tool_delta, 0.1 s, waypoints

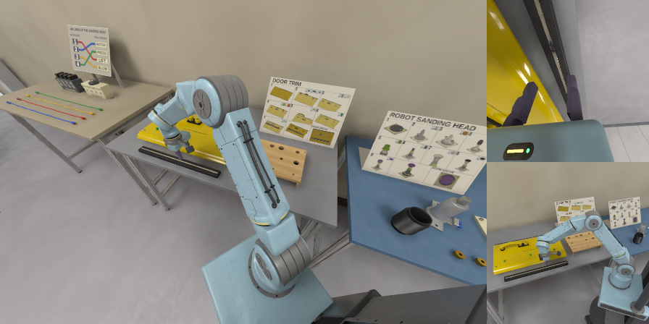R -276 509 509, 3 100 -1, -37 0 -93, 50. Head -30 47. Camera 596, 0 73 68, 100 0 0

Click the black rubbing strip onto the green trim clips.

R470500503500504500499 E502500
